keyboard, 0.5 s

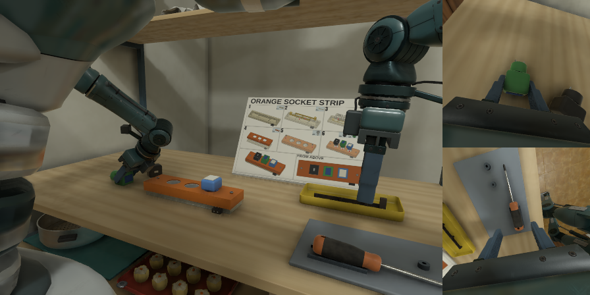R 224 139 388, -6 100 3, -48 -1 -88, 60. L -297 256 792, -63 70 32, 45 0 89, 46. Base. Camera 281, 0 20 98, 100 -1 0

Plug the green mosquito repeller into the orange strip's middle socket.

L> r16 x10
